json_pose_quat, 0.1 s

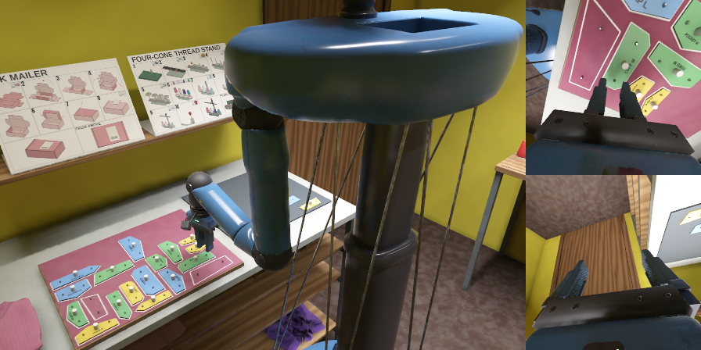R 340 -490 173, 57 0 -82, 0 100 0, 94. L 344 271 68, 0 1 -100, 91 42 0, 26. Base. Camera -618 621 846, 76 -45 -46, -52 -86 -2
{"right": {"position": [0.340, -0.490, 0.173], "rotation": [0.297, -0.001, 0.955, -0.001], "gripper": 0.094}, "left": {"position": [0.344, 0.271, 0.068], "rotation": [0.004, -0.537, -0.844, -0.004], "gripper": 0.026}, "base": [0.000, 0.000, 0.000]}

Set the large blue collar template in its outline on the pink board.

{"right": {"position": [0.341, -0.490, 0.173]}, "left": {"position": [0.365, 0.215, 0.067], "rotation": [0.001, -0.457, -0.890, 0.000]}}
